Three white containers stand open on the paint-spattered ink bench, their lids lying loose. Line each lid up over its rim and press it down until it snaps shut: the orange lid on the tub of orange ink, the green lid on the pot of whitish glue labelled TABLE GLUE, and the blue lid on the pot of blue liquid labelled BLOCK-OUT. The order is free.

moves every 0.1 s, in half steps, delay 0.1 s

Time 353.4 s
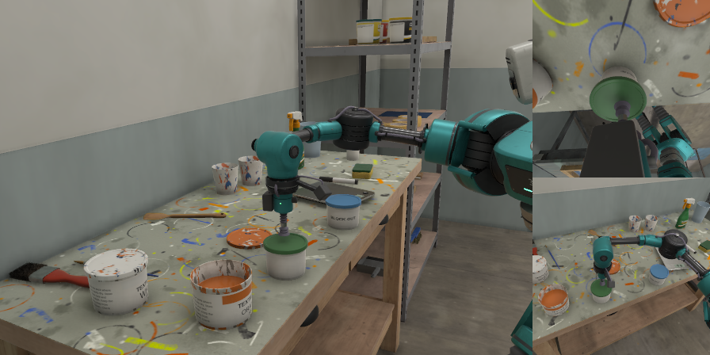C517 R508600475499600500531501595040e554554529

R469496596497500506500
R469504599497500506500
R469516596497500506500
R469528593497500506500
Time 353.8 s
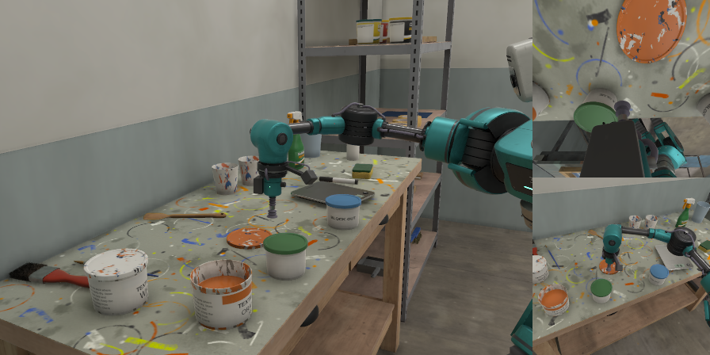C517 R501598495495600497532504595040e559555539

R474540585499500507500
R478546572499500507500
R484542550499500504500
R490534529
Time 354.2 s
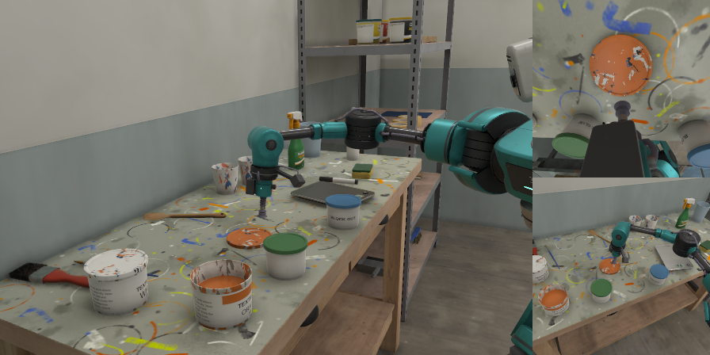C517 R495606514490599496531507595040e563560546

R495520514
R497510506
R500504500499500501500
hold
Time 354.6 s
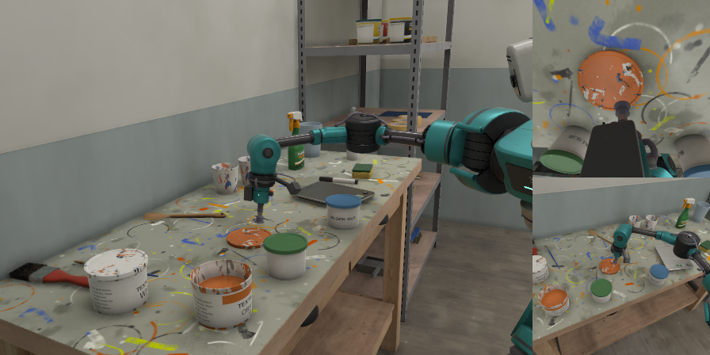C517 R494611519490599495531508595040e564562547

R500500500
hold
hold
R500516500501500501460
R500534500
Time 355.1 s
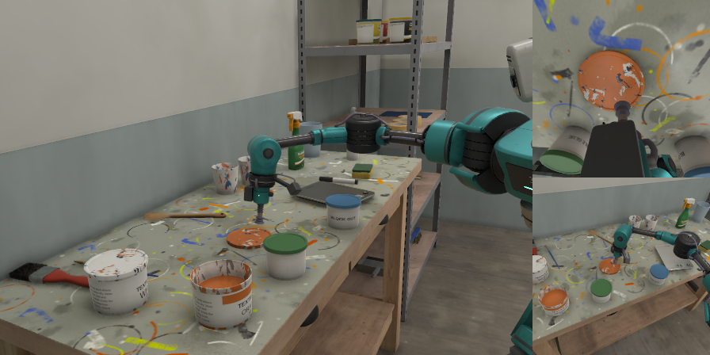C517 R494612518489599495531508595040e564562547

R499536499
R496528499
R497522500
R499518499
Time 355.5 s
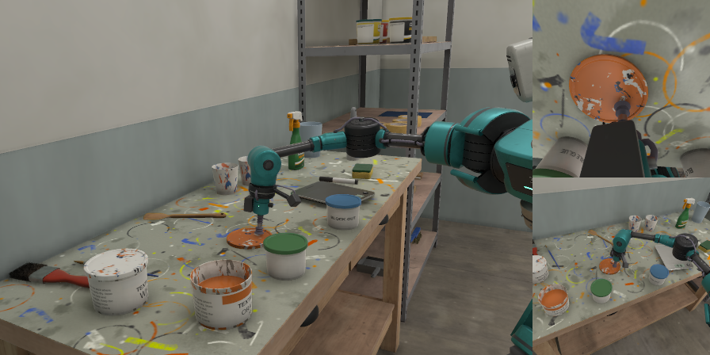C517 R493619518489599495531508595000e563564546

R500512500
R500512500499500501500
R497512500495500512500
R494510497490500523500
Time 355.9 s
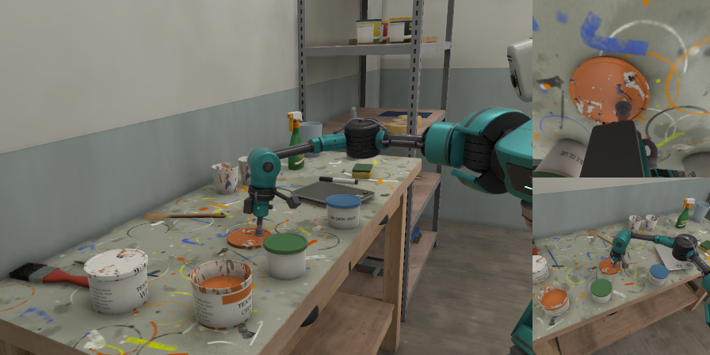C517 R493619518487599494531510595000e563565546

R493510499487502529500
R494506500487502529500
R497496500492500517500
R500482497496500507500
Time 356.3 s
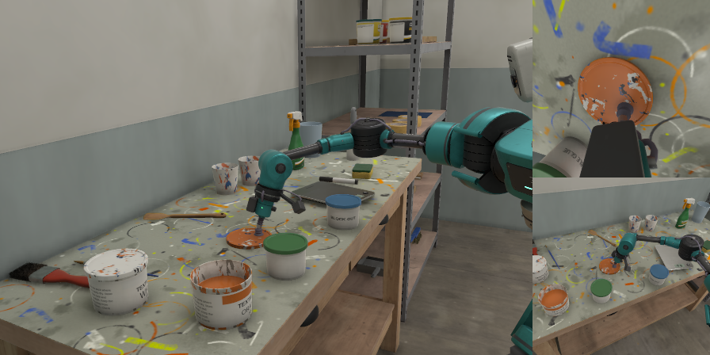C517 R492619517469594486528523593000e568566552

R498460487
R499442472e494474495
R495438446
R494438427
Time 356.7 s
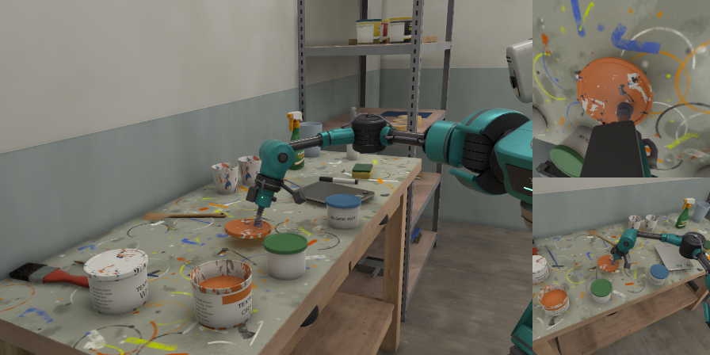C517 R492610513467593485528524593000e569563553

R493444415
R493452410499500501500
R491458406
R491464406
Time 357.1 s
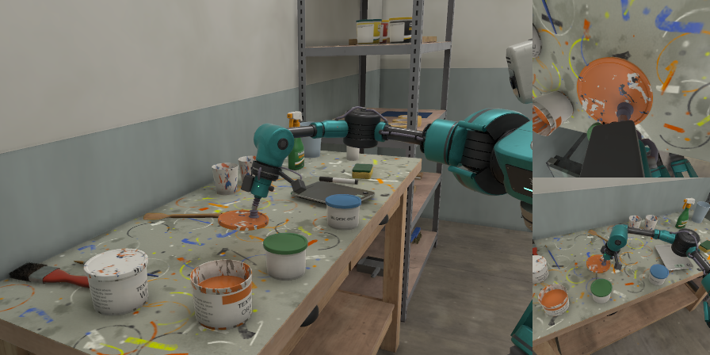C517 R490598494467593485528524593000e562558544

R491468403500500503500
R491472400e469476431
R491478400e470478424
R491482400e475488423
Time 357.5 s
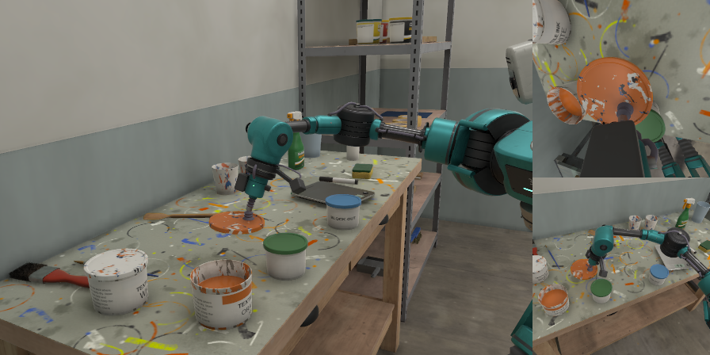C517 R488591472467593486528524593000e554553530

R493490398497498503500e478492420
R493494398
R493498404
R492506414
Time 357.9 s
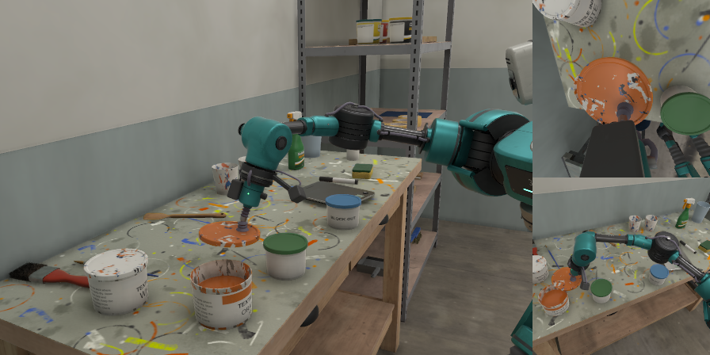C517 R486589449466593485527525593000e549551511

R493506434
R496506453
R499504475
R498502490
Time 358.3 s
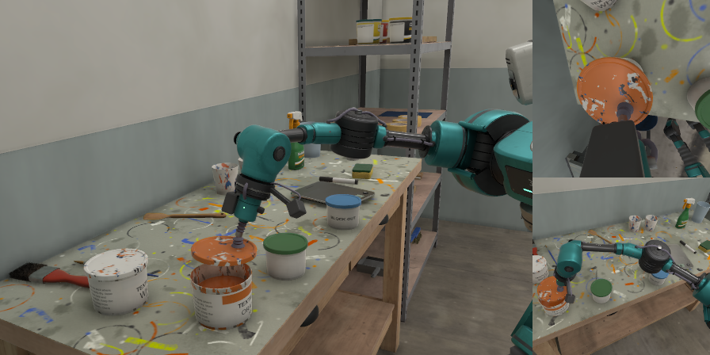C517 R485590436466593485527525593000e548552496

hold
R499500499
hold
hold
hold
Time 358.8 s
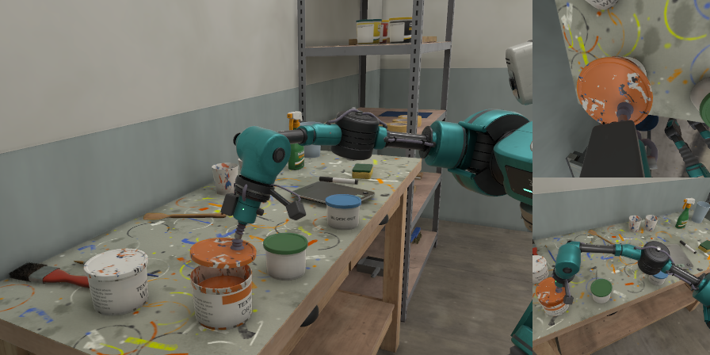C517 R485590435466593484527525593000e548553494

R500522500497502506500
R499542499496502510500
R497538500496500507500
R499526499
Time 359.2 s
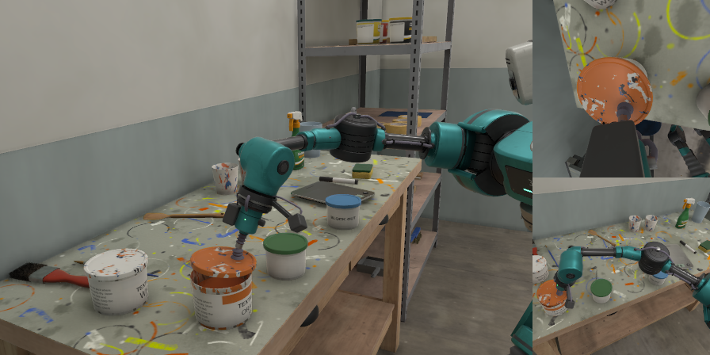C517 R485596435462591483526528592000e548554496

R494514497
R490506496501500499500
R490506496506500487500
R494510497512500475530
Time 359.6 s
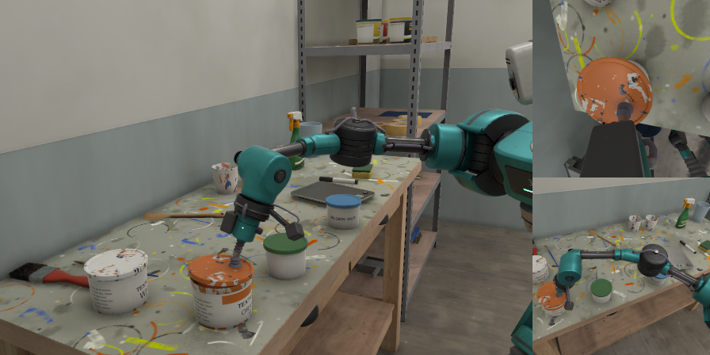C517 R484599435464592484527527593000e547557495

R497510497509500484500
hold
R500502500500500500500
R500500500
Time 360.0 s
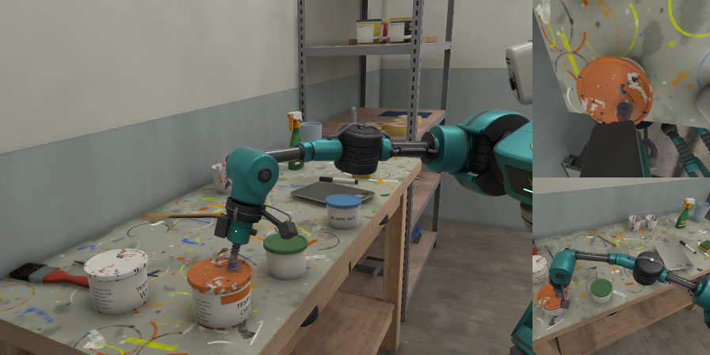C517 R483600434473596488529520594040e549558485

R501492501
R503482503
R490484496499502504500
R477488490497500506500
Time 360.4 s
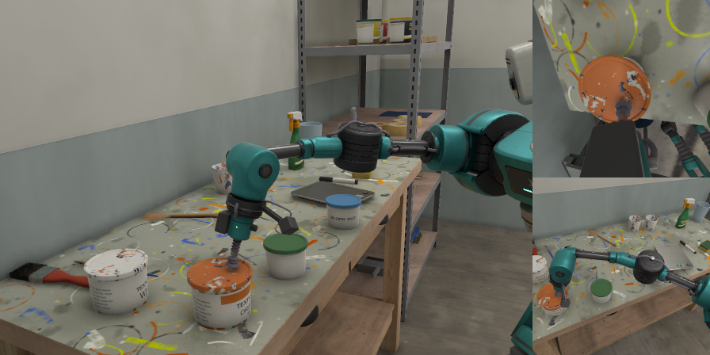C517 R483598435473596488529520594040e548557486

R481496491497500503500
R493498496497500503500
hold
R499500499
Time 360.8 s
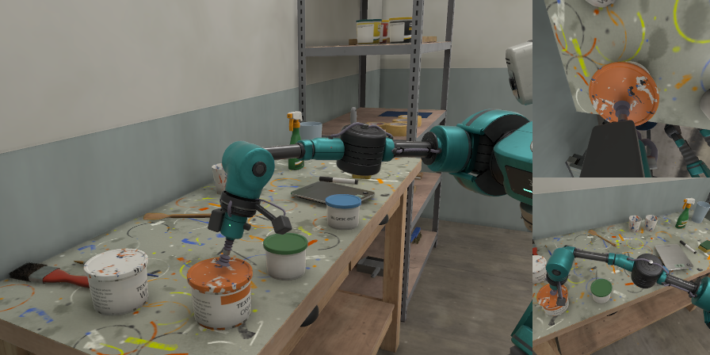C517 R480597433470595486528522593040e549558481

hold
hold
hold
R496508499
R491518498
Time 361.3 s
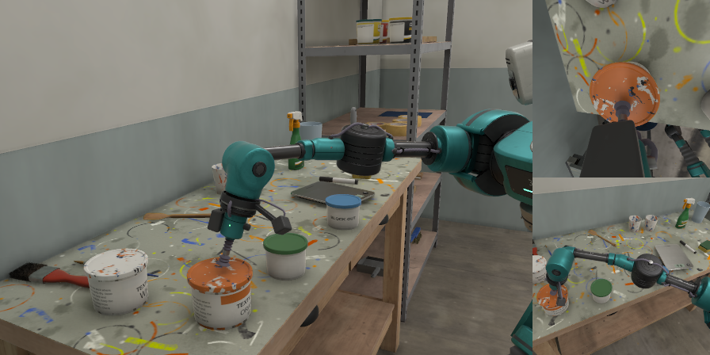C517 R480597433470594486528523593040e549558481

R491524498
R493524499
R496526499
R496532499
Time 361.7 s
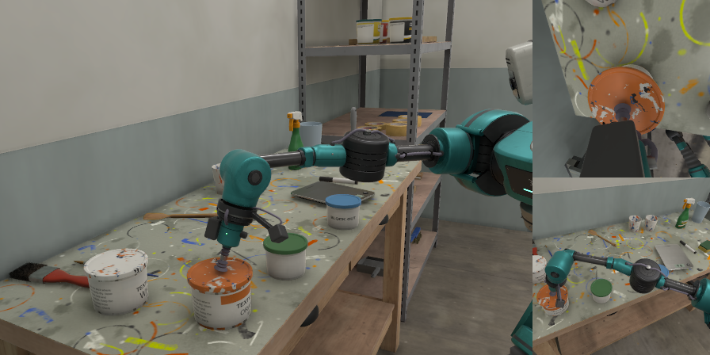C517 R478601432470594486528523593040e550561477

R496534499
R497538500
hold
hold
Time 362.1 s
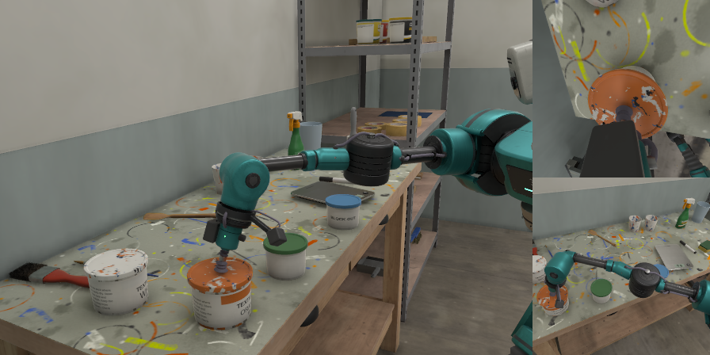C517 R478601432470594486528523593040e551562474

R500518500501500501500
R503500503
R504482504
R509470505
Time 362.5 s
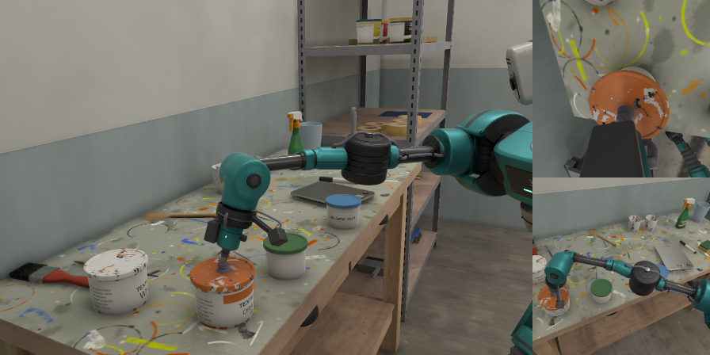C517 R478601432471595486528522593040e550561477

R507476504
R503488503
R500496500
hold
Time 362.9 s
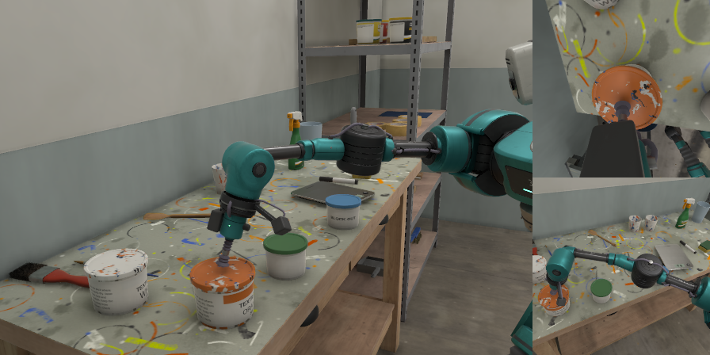C517 R480597433470594486528523593040e549558482

hold
hold
R503512500501500496500
R504522498503498494500
R500526497501498496500
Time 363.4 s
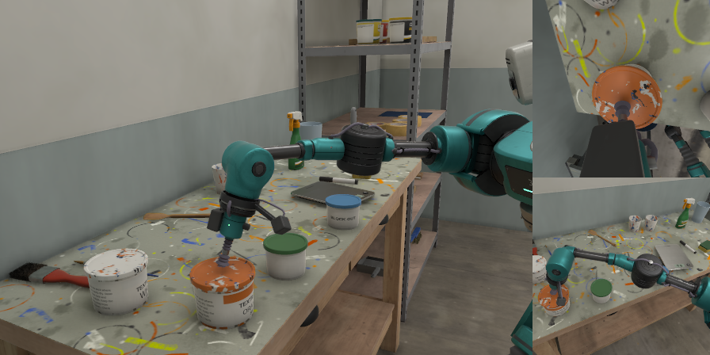C517 R480597433471595487529522593040e550558481

R496526499
R494532497
R494538497
R497542500
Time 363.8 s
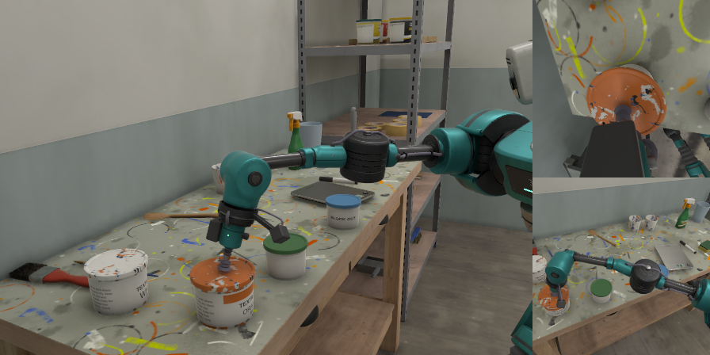C517 R479601433472595486528522594040e550561477

R499546501
hold
R497542500
R499522501
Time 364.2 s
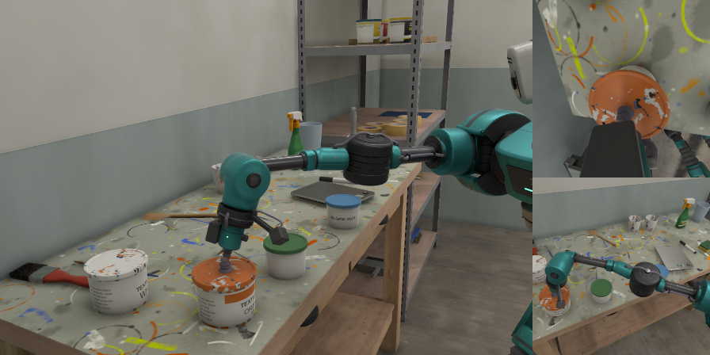C517 R479602432472595486528522593040e551562475

R503502503
R504484504
R506470505
R504476504
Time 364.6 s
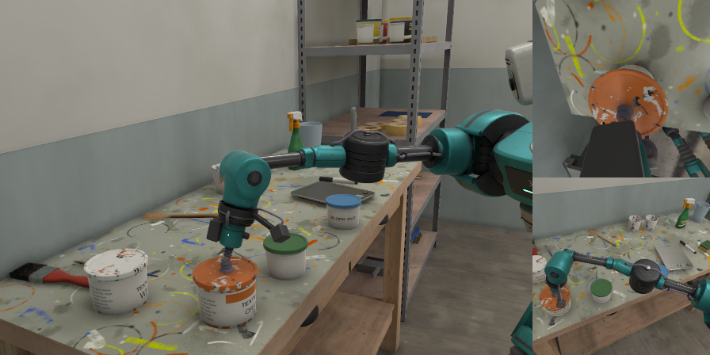C517 R480600433474596487528520594040e550560478

R501488501
R501496501
hold
R500500500
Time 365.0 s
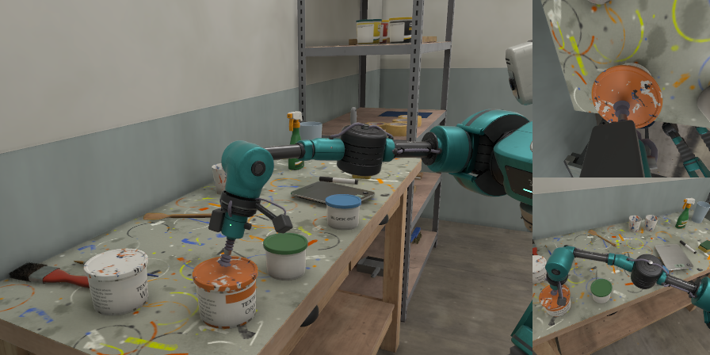C517 R481597433473595487528521594040e549558481

hold
hold
hold
R516504506506502487460
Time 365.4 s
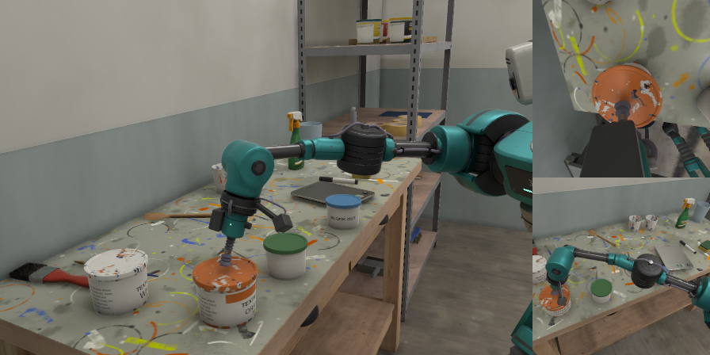C517 R481597434473595487528521594040e549558481

R527508512513502477500
R517512508509500484500
R504518501503500494500
R499520499
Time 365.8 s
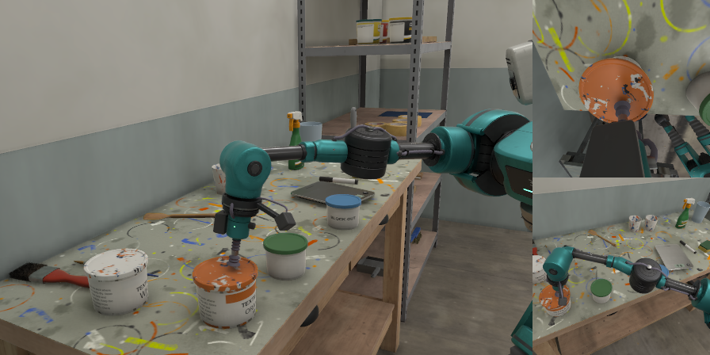C517 R484598435483598493531512594000e551558476

R497518500
R499512499
hold
R499508499
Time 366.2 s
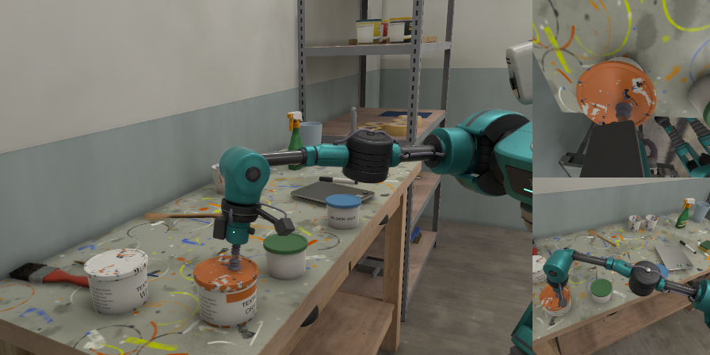C517 R484600435484598493531512594000e551560475

R497502500
R497496500
R497490500
R499488499
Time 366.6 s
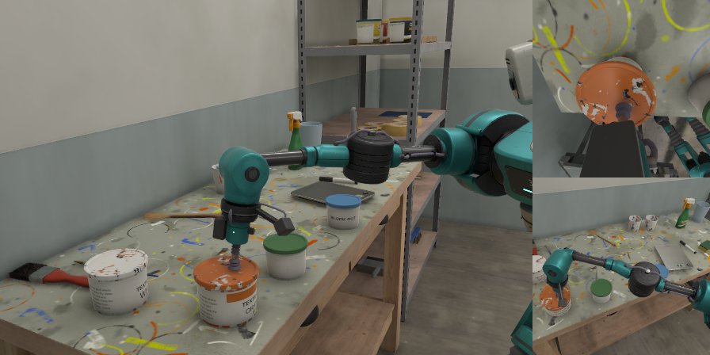C517 R484600435484599493531511594000e552560474

hold
hold
hold
R506494503
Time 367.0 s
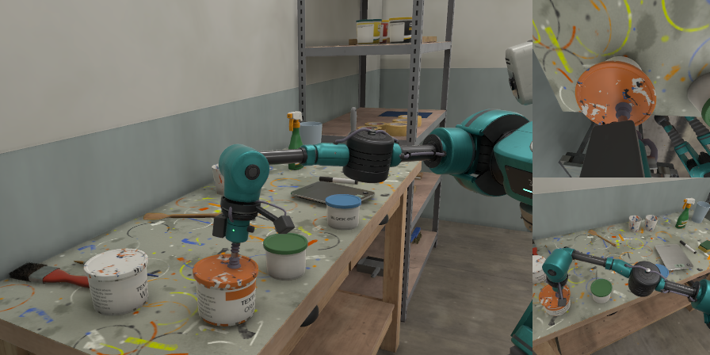C517 R484599435484598493531512594000e552559474

R515492508
R522494512
R526494513
R523498510
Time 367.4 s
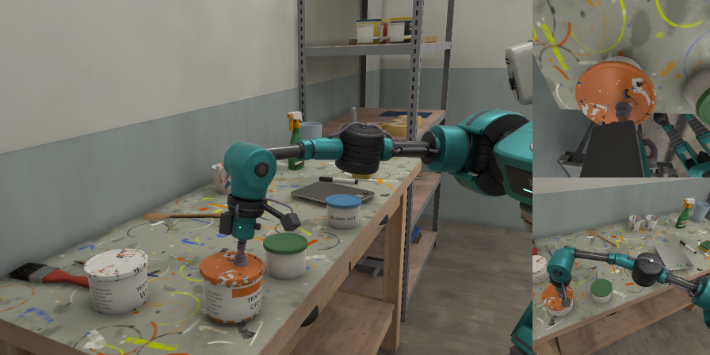C517 R488599436484598493531512594000e549558483

R519504509
R512508505
R504510501500500500530
hold
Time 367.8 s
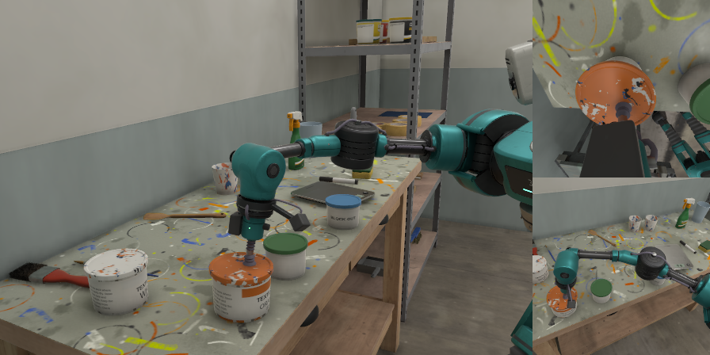C517 R491600438484598493531512594000e548557491

R500506500
hold
R500502500
R501492501
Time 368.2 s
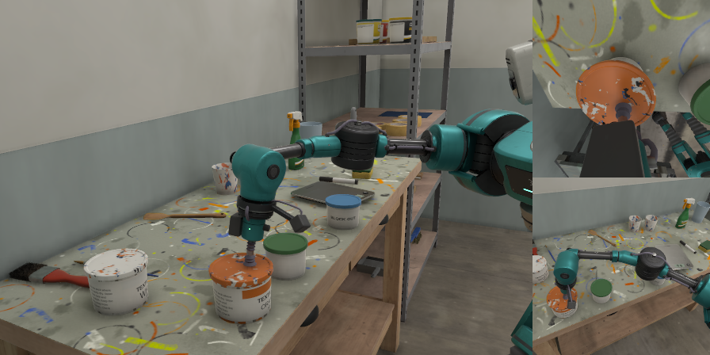C517 R491600438484598493531512594040e548557491

R500482500
R488478495503500494500
R478482491505500488500
R484490491504500490500
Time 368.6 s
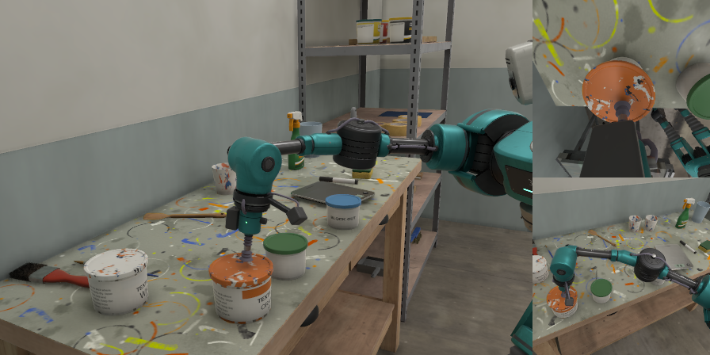C517 R489597438487599494531510595040e548556487

hold
R497498500
hold
hold
